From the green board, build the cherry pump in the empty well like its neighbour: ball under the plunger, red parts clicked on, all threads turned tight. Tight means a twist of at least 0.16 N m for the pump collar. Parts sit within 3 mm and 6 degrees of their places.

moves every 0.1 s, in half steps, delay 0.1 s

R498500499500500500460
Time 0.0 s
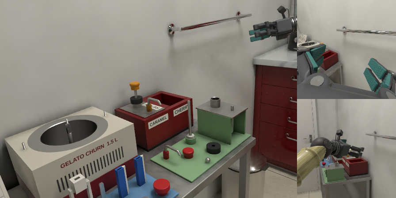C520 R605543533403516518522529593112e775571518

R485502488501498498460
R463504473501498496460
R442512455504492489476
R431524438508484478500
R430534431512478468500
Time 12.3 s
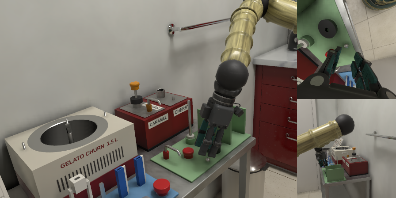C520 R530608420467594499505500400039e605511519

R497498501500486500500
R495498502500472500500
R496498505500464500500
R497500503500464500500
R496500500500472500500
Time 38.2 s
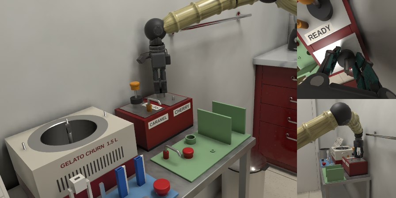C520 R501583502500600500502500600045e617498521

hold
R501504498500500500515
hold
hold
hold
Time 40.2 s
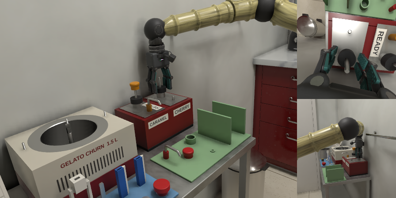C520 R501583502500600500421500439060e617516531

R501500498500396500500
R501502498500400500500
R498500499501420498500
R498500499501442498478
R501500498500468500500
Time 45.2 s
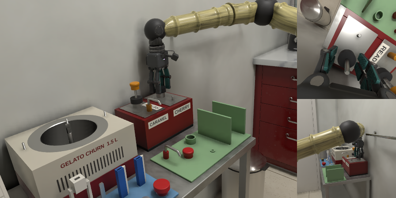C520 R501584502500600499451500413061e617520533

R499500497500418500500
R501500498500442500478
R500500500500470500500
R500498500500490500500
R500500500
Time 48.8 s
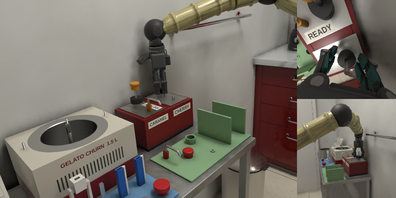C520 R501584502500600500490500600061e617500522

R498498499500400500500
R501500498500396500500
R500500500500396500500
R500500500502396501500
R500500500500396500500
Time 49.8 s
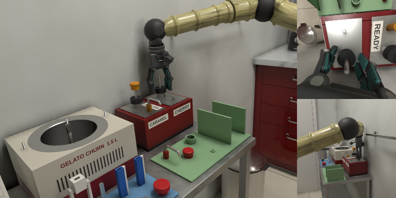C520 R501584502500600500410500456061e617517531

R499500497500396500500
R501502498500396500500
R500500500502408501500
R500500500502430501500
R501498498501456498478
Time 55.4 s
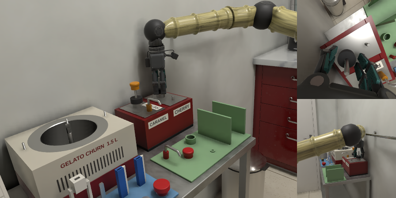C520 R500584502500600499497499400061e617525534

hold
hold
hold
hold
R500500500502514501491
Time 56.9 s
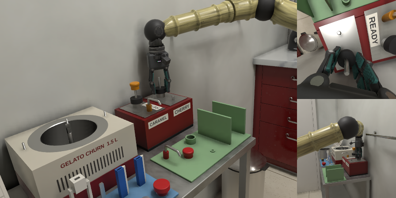C520 R500584502500600500400500494045e617515531

R500500500500604500500
R500500500500604500500e498466482
R501500498500606500500
R501500498500604500500
R500500500500604500500
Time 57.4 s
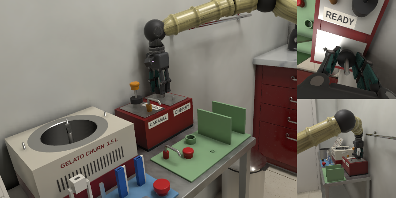C520 R501584502500600500442500581045e617507526

R500500500500592500500
R500500500500572500500
R500500500500546500500
hold
R500500500500504500500
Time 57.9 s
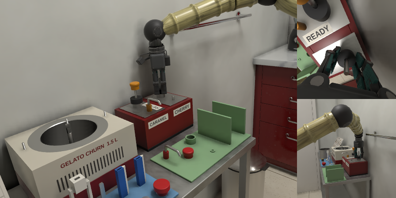C520 R501584502501600500504500600045e616500522

hold
hold
R500500500500500500515
hold
hold
hold
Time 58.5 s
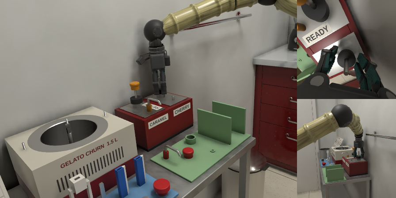C520 R501585502501600500505500600060e616500522

R501498498500486500500
R500498500500460500500
R500500500500432500500
R498502499500410500500
R499502497500400500500e503528516
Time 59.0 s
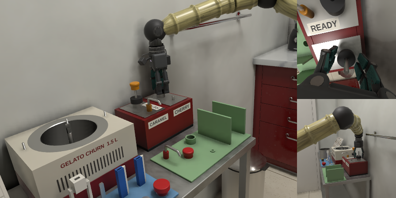C520 R501584502500600500467500594060e617503524

R500500500500398500500
R500498500500398500500
R500500500500396500500
R500502500500396500500
R501500498500396500500
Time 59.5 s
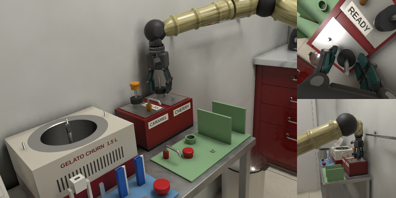C520 R501584502500600500403500524060e617511529

R501500498500396500500
R500500500501394498500
R500500500501396498500
R498500499500396500500
R500500500500396500500
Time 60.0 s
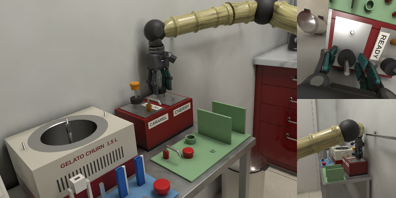C520 R500584502500600500427500431060e617519532

R500500500500396500500
R499500497500408500500
R501500498500428500500
R500498500500456500479
R500500500500482500500
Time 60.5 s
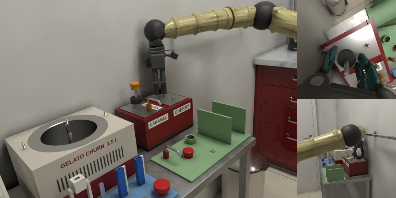C520 R500584502500600500501499400060e617525534

hold
hold
hold
R500500500502500501491
R500500500502516501500
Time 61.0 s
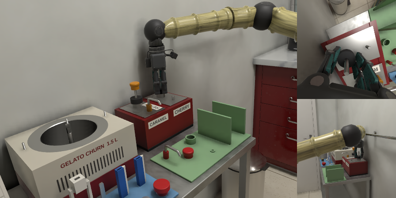C520 R500584502500600500505500400045e617525534

R500502500500544500500
R500502500500570500500
R500502500500590500500
R500502500500598500500
R500502500500602500500
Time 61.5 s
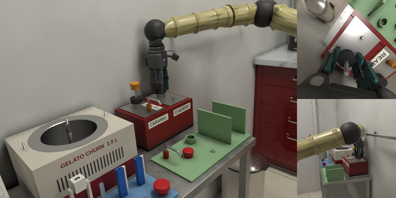C520 R500584502500600500449500414045e617522533

R500502500500604500500
R500502500500604500500
R500502500500602500500
R500502500500602500500
R500502500500602500500
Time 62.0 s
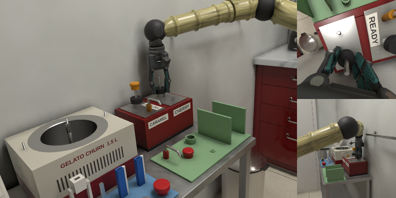C520 R500584502500600500400500495045e617515530

R501502498500602500500
R501502498500604500500
R501502498500602500500
R499502497500602500500
R498502499500592500500
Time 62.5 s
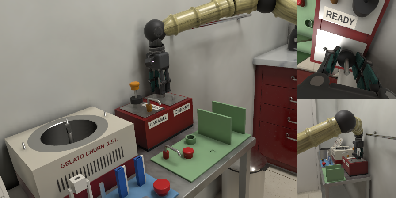C520 R501584502500600500440500580045e617507527

R500502500500568500500
R500500500500546500500
R500500500500524500500
hold
hold
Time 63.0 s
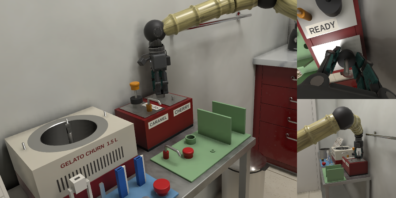C520 R500585502500600500481500598045e617503524

R500500500500502500516
hold
hold
hold
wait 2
R500498500500500500478
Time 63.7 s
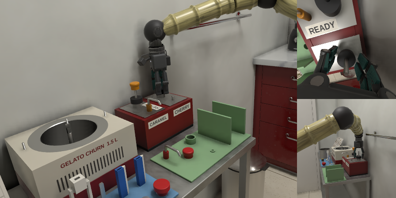C520 R501585502500600500482500598061e617503524

hold
hold
hold
R500500500500504500500
R500500500500518500492
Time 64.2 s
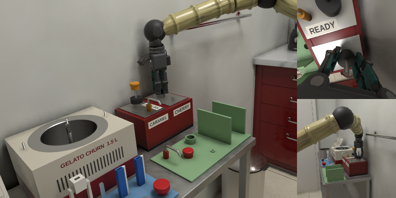C520 R501585502501600500483501598045e617503524

R500500500502528501500
R500500500502528501500e498482489
R500500500500522500500
R500500500500516500500
hold
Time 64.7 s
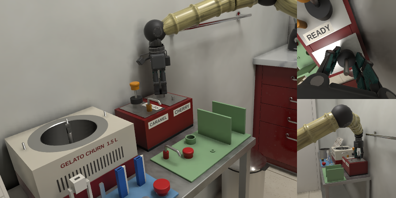C520 R500585502500600500500500600046e616500522

hold
R500500500500504500515
hold
hold
hold
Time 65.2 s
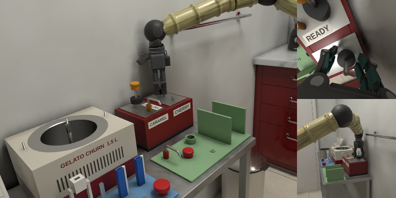C520 R501585502500600500502500600061e617500522

hold
hold
R500474500
R501444498500498500500
R503420493499490502500
R504412484499478502500
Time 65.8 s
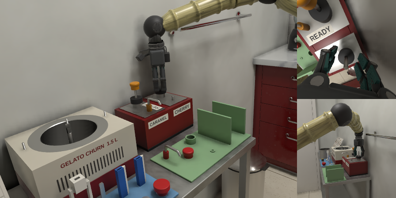C520 R501579502500600500502500600061e618498521

R507424469500454504500
R513446449500432506497
R517474438502418507500
R517494436501412509500
R516510433503410510500
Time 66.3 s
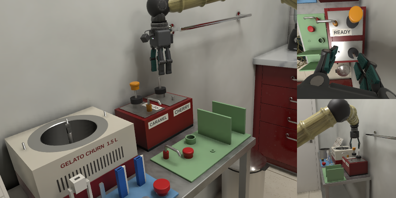C520 R503562492495600499454498589058e623494522

R516518435505412510500
R515522437505412510500
R517526438507410509500
R516532440509410510500
R516534440508412512500
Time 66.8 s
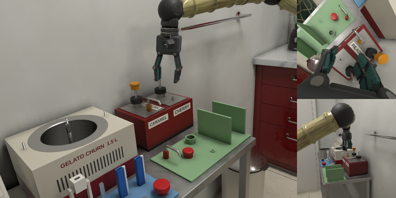C520 R508566474487599497403488522058e624501528

R515534442510412512500
R514536445512412513500
R514538445514412514500
R514542445517414513500
R514542445519412513500
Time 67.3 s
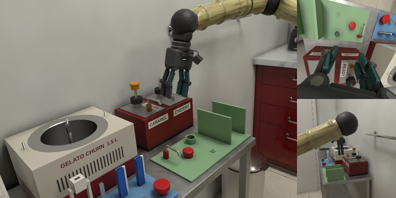C520 R512576458479598494422479441058e623511532

R513544447519412513500
R514546452520414516500
R514548452522416517500
R513556447520422514500
R514564445519434511500
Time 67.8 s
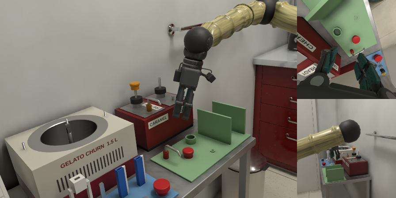C520 R516589444471595491496490401058e618520533

R512564455512458509500
R509556469505482504500
R504540484502494501500e487526501
R501528492e492522504
R501514498
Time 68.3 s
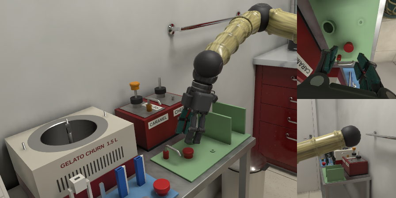C520 R519604434468594490531500405058e612527531

hold
hold
hold
hold
R500520500
R499540497
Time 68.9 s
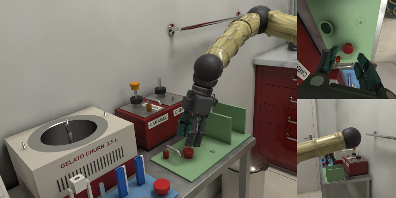C520 R519606434468594490531500405058e611528532

R499544497
R500538500
R502526501499500502500
R500518500
hold
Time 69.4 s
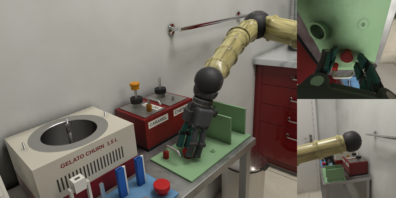C520 R519616433468594490531500405058e610533532

hold
hold
hold
R500500500500500500467
hold
hold
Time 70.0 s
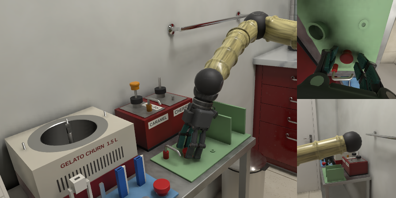C520 R519617433468594490531500405053e609534532

hold
hold
hold
R500474500
R499444504500502500500e511474500
R496420518501508498500e520462503
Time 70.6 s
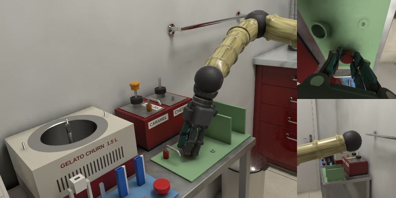C520 R519613434468594490530500405035e610533532

R491410535500516500500
R487410551500522500500
R485418563500526500500
R480422571500528500500
R481430574500528500500
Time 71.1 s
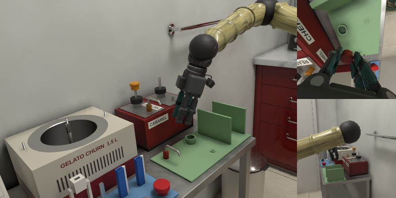C520 R516590447467594496512500401035e619520533

R480432578500528500500e531474507
R480438582500528500500
R479444586500530500500
R477446585502530501500
R476448587503528499500
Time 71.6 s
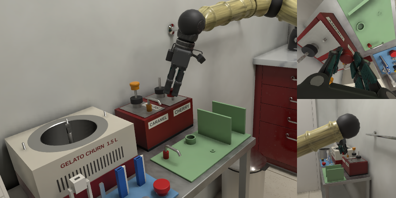C520 R510573469467594504484499401035e627513535

R477450590502528501500
R478454592500524500500
R480460589500520500500
R480470576502512501500
R483482562502506501500
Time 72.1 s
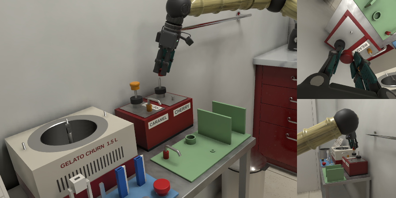C520 R504560494469594511463499407035e632508535

R489496541502502501500
R495506519e500514506
R498508506e499512504
hold
hold
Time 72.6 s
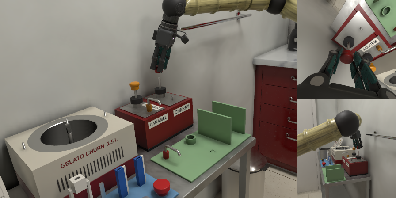C520 R501560502469594513462500408035e632510536

hold
hold
R498512499
R496522499
R498524499
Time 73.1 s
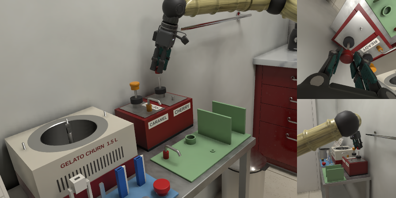C520 R501562502469594513462500408035e632510536

R501520498
R501518498
R498516499
R500518500
R500520500
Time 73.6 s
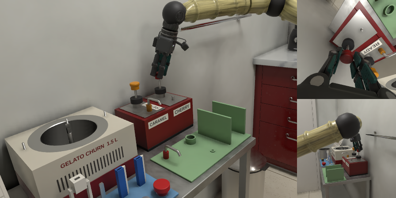C520 R501567501469594513462500408035e632513537

R500518500
R500518500
R500520500
hold
hold
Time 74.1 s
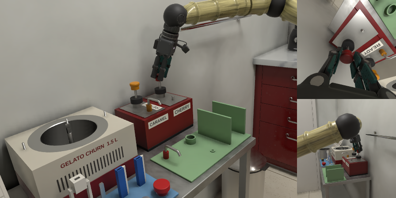C520 R501569501468594513462500408035e632513538

R498510499
R498502499499500497519
R500500500
hold
hold
